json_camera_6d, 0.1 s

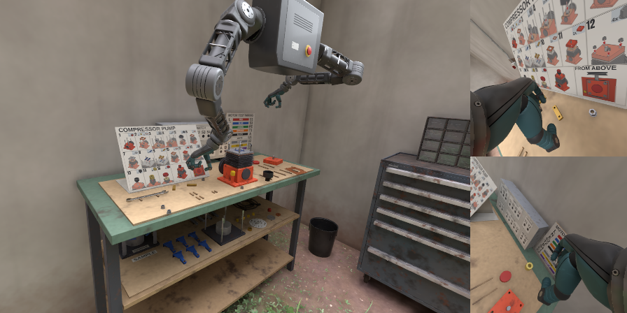R 249 -320 1538, -7 97 24, -94 -15 32, 25, tips 16 19 106, 16 75 107, 6 43 74, -10 40 66. L -172 71 1094, -6 97 24, 100 4 8, 31, tips 16 -15 108, 16 -79 108, 6 -44 74, -10 -40 66. Base. Camera 425, 6 -97 -24
{"right": {"position": [0.249, -0.320, 1.538], "rotation": [-0.347, 0.199, -0.917, -0.935, -0.146, 0.323], "gripper": 0.025, "thumb": [0.016, 0.019, 0.106], "index": [0.016, 0.075, 0.107], "middle": [0.006, 0.043, 0.074], "ring": [-0.010, 0.040, 0.066]}, "left": {"position": [-0.172, 0.071, 1.094], "rotation": [-0.069, -0.246, 0.967, 0.996, 0.039, 0.081], "gripper": 0.031, "thumb": [0.016, -0.015, 0.108], "index": [0.016, -0.079, 0.108], "middle": [0.006, -0.044, 0.074], "ring": [-0.010, -0.040, 0.066]}, "base": [0.000, 0.000, 0.000]}

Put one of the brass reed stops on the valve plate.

{"right": {"position": [0.248, -0.320, 1.538], "rotation": [-0.347, 0.198, -0.917, -0.935, -0.146, 0.322], "gripper": 0.025, "thumb": [0.016, 0.019, 0.106], "index": [0.016, 0.075, 0.107], "middle": [0.006, 0.043, 0.074], "ring": [-0.010, 0.040, 0.066]}, "left": {"position": [-0.194, 0.105, 1.090], "rotation": [-0.158, -0.249, 0.956, 0.986, 0.017, 0.167], "gripper": 0.031, "thumb": [0.016, -0.015, 0.108], "index": [0.016, -0.078, 0.108], "middle": [0.006, -0.044, 0.074], "ring": [-0.010, -0.040, 0.066]}, "base": [0.000, 0.000, 0.000]}
